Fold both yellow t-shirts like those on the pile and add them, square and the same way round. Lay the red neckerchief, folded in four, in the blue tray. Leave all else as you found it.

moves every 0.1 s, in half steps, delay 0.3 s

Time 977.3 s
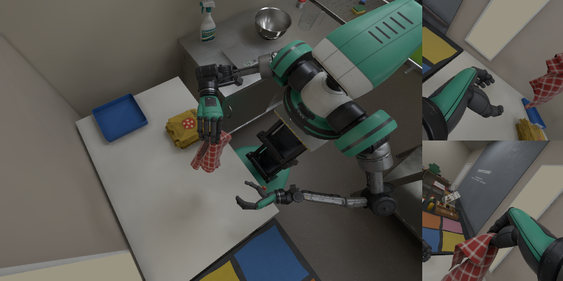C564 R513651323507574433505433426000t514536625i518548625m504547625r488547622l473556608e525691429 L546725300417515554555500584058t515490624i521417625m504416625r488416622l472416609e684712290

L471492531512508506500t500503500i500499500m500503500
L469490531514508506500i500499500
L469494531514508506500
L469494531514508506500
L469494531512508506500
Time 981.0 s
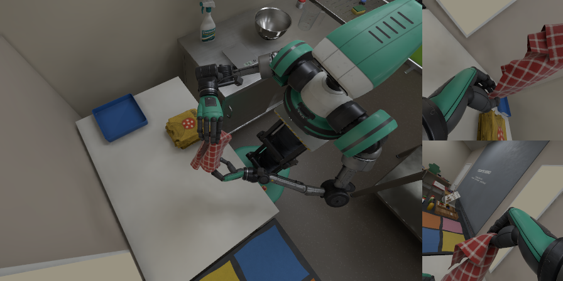C564 R513651324507574433505433426000t514536625i518548625m504547625r488547622l473556608e525690429 L516718331427491568568486572013t515470624i521442625m504442625r488442622l472442609e650728300

Lt500495500i500506500m500505500r500505500l500504500
Lt500495500i500506499m500506500r500505500l500505500
Lt500495500i500505498m500505499r500505500
Lt500495500i500503499l501502500
Lt500493499
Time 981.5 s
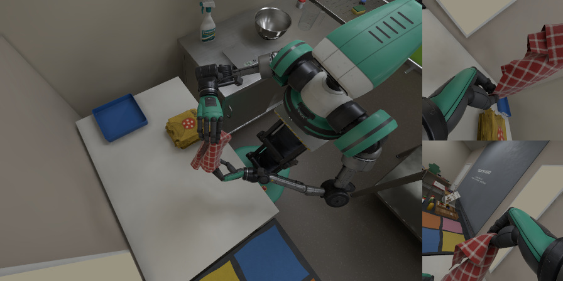C564 R513651324507574433505433426000t514536625i518548625m504547625r488547622l473556608e525690429 L516718331427491568568486572000t515463624i521450625m504450626r488450622l472449609e650728300

Lt500492499
Lt501493498
Lt501485495i499508497m500505498
Lt502478491i498512495m500507497
Lt502477491i498513495
hold
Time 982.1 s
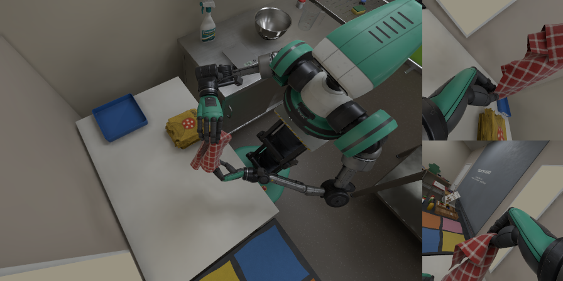C564 R513651324507574433505433426000t514536625i518548625m504547625r488547622l473556608e525690429 L516718331427491568568486572000t515461625i522450626m504451626r488453622l473451609e650728300

hold
Lt502477491i498512495m502507497
hold
hold
hold
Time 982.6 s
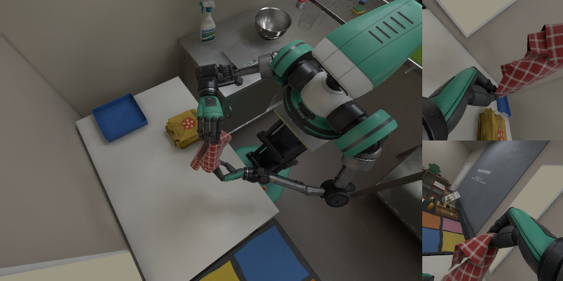C564 R513651324507574433505433426000t514536625i518548625m504547625r488547622l473556608e525690429 L516718331427491568568486572000t515460625i521451625m503453626r488453622l473451609e650728300

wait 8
L502500500
hold
hold
hold
hold
hold
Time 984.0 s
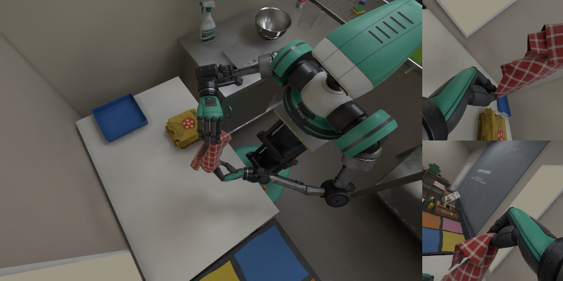C564 R513651323507574433505433426000t514536625i518548625m504547625r488547622l473556608e525690429 L516719331427491568568486572000t515460625i521451625m505453626r488453622l473451609e650728300

R498500504 L500498498
R496500506 L500496496498502498500
R492500512 L500494494494506496500
R489500516 L502492492492508494500e490462446
R485502521 L502488488490510492500e488446432
R481504527 L499484484488512490500
R479506533 L499480480484516489500
R477510537 L499478478480518487500
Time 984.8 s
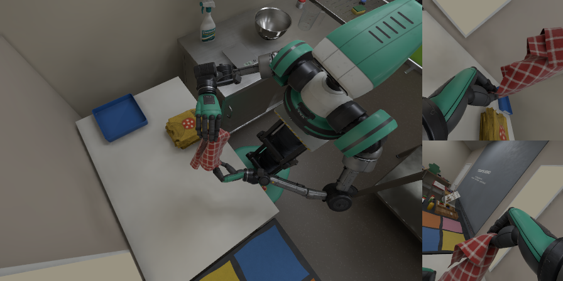C564 R511651326507574433505433426000t514536625i518548625m504547625r488547622l473556608e525691430 L516718330429495570570487570000t515460625i521451625m505453626r488453622l473451609e649724293

R477510541500500502500 L499476474477520485500
R477512541 L499474470477520483500
R479514539502500502500 L499474468477520485500
R481516539502500504500 L499474470478518487500
R485518537502500506500 L497476472478518489500
